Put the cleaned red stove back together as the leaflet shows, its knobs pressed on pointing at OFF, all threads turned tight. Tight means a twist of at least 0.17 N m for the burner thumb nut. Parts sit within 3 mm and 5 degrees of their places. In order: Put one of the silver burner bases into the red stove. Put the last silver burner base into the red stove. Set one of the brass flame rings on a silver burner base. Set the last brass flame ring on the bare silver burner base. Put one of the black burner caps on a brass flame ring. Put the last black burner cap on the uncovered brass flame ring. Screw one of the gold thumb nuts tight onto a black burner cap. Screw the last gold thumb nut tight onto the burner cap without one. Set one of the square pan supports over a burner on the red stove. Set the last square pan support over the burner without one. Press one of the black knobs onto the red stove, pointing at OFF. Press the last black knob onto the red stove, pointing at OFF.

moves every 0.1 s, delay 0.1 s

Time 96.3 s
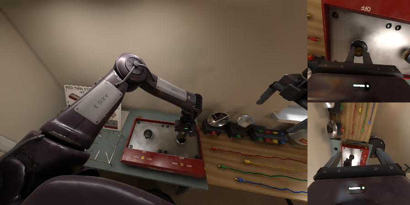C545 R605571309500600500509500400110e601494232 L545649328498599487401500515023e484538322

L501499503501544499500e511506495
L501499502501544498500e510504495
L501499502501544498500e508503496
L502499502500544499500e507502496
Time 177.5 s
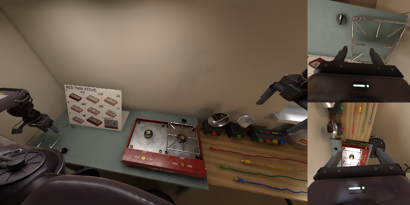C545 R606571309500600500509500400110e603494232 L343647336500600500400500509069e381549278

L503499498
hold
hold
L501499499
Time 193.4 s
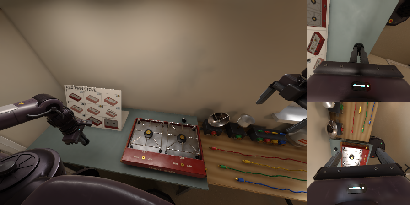C545 R605570309500600500509500400110e603494232 L409641319500600500503500400009e378542256

L563499499500546499500
L562499493500547499500
L561499487500548500500
L561500483500547500500
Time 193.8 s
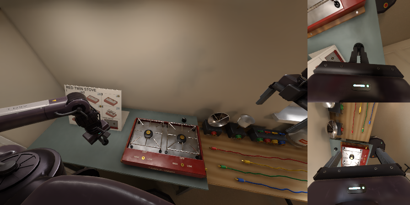C545 R605571309500600500509500400110e603494232 L433642318500600500444500417009e379548274

L561500480500543500500
L561499478500539500500
L562499477500535499500e547517561
L560499477500531499500e558503561
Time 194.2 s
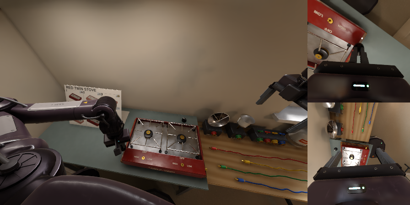C545 R605571309500600500509500400110e603494232 L464642309500600500403500477009e390558298

L555499479500525500500e563494555
L548500480500519500500e563490543
L532504486500512500500e546487527
L515508493500505499500e524490511
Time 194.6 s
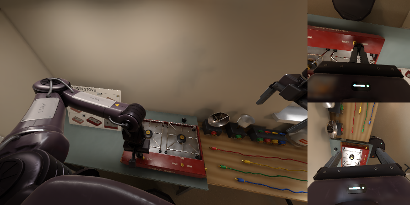C545 R605571309500600500509500400110e602494232 L486642301500600500401500513009e416557321

L505506497
hold
L499500499500500500500
hold
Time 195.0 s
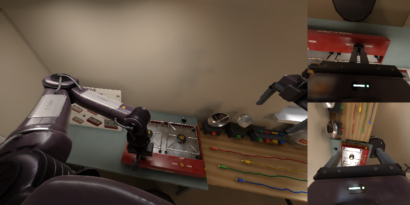C545 R605571309500600500509500400110e603494232 L488644300501600500401500515009e423555325

L500499499
hold
L499500499
L499502500e501496501
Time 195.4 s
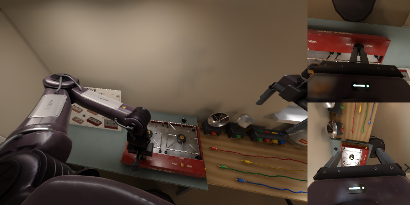C545 R605571309500600500509500400110e602494232 L488644300500600500401500515009e423555325

L499504500e503495501
L500505499e503497502
L500505499e504499500
L500505499
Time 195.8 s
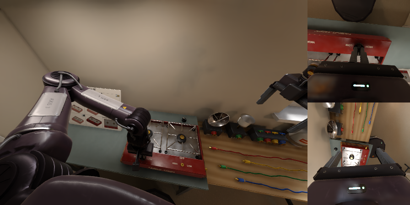C545 R605570309500600500509500400110e602494232 L488646300500600500401500515009e424553325

L500505499500501500500
L500504499
hold
hold
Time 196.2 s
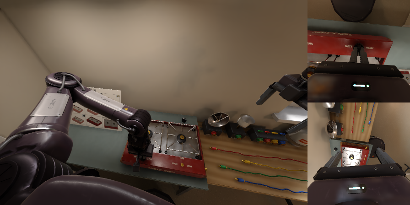C545 R605571309500600500509500400110e602494232 L488648300500600500401500516009e424554325

hold
L500501499
L500503499
L500505499
L500507499
L500509499
L500511499
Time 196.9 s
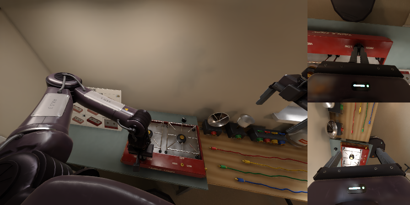C545 R605571309500600500509500400110e603494232 L488649301500600501401500516009e425554326

hold
hold
hold
L500507499
L500504499
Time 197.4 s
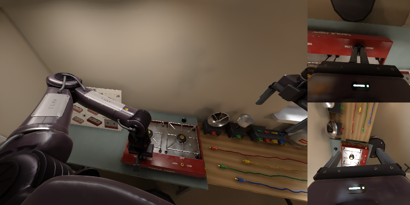C544 R605571309500600500509500400110e603495233 L488649301500600500401500516009e425555326

L500500499
L500498499
L500497499
hold
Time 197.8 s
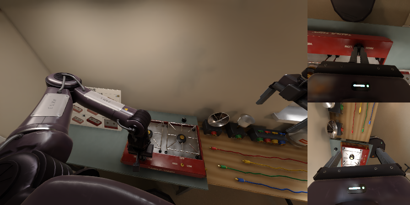C545 R605571309500600500509500400110e602494232 L488648300500600500401500516009e424554325

hold
hold
hold
L500498499
L500499499500500500511
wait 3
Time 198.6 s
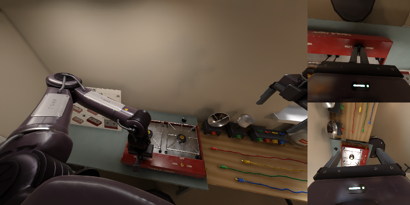C545 R605571309500600500509500400110e602494232 L488649300500600500401500516009e424555325

hold
L500500499
hold
hold
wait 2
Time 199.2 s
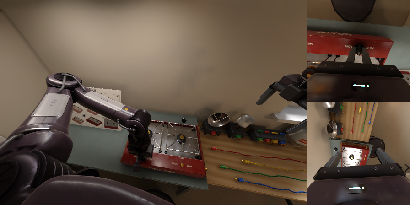C545 R605571309500600500509500400110e602494232 L488649300500600500401500516020e424554325

hold
L498500499
hold
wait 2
L500494499e501493501
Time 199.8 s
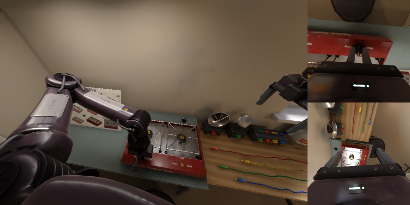C545 R605571309500600500509500400110e602494232 L488649300500600500401500516020e424555325

Re501500504 L500487499e501485501
L500478499e501477500
L499472498e499472499
L499475499e499476497
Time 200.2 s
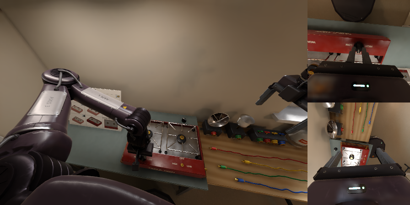C545 R605571309500600500509500400110e603495232 L488644300500600500401500516020e424549325

L499483499e498484498
L499492499e500492499
hold
hold
